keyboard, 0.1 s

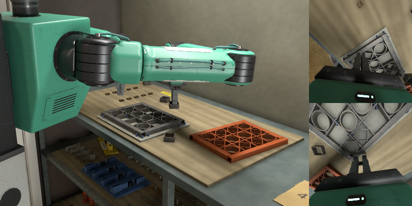R 83 470 1351, 0 100 0, -6 0 100, 13. L -140 457 1454, 1 100 1, 99 0 -11, 4. Base. Camera 1422, 0 33 94, 100 -1 0

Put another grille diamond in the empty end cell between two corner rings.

R> a15 f3 s16 e2 z3 L> z3
